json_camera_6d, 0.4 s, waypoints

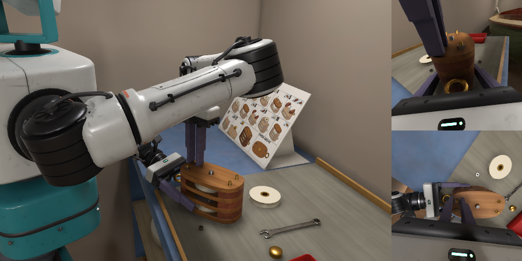R -1 81 911, -1 93 38, 73 27 -63, 22. L 19 188 912, 76 51 -40, -59 30 -75, 98. Base. Camera 552, 1 -93 -38
{"right": {"position": [-0.001, 0.081, 0.911], "rotation": [0.681, -0.270, 0.680, 0.732, 0.266, -0.628], "gripper": 0.022}, "left": {"position": [0.019, 0.188, 0.912], "rotation": [0.260, -0.808, -0.529, -0.595, 0.298, -0.747], "gripper": 0.098}, "base": [0.000, 0.000, 0.000]}

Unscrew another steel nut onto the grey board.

{"right": {"position": [-0.001, 0.081, 0.911], "rotation": [0.993, 0.054, -0.105, -0.118, 0.376, -0.919], "gripper": 0.022}, "left": {"position": [0.019, 0.188, 0.912], "rotation": [0.259, -0.808, -0.529, -0.594, 0.299, -0.747], "gripper": 0.088}, "base": [0.000, 0.000, 0.000]}
